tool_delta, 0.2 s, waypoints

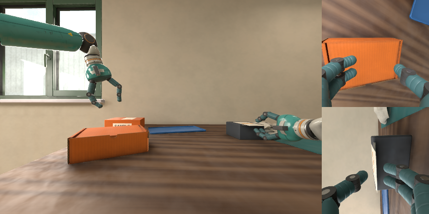R 438 81 476, 1 10 99, 1 99 -10, 25, tips 0 -21 145, 12 21 146, -12 21 146. L -212 -24 442, 31 94 14, 88 -34 34, 60, tips 0 39 146, 12 -38 146, -12 -38 147. Base. Head 0 0. Camera 159, 0 0 100, 100 0 0

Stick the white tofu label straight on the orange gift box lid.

R500499508500500500496t500502500i500497500m500497500 L500500500500500500499t500500500i500500500m500500500 B500500500
